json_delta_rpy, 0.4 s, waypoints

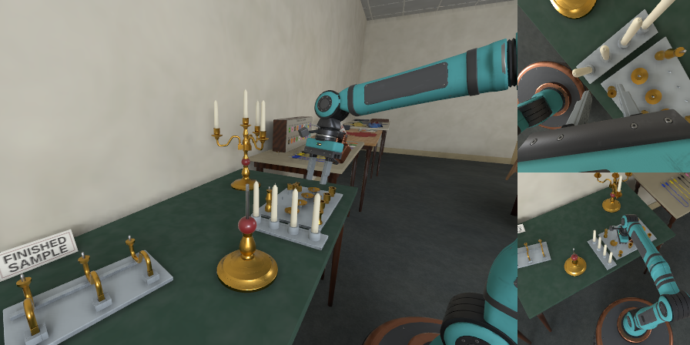R 498 103 186, 0 21 -98, 100 -1 0, 46. Base. Camera 35 679 411, 77 -58 -28, -60 -80 1

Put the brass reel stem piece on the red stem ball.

{"arm": {"position": {"x": 5.5, "y": -70.9, "z": -85.6}, "rotation": {"roll": 18.3, "pitch": -0.2, "yaw": -9.8}}}
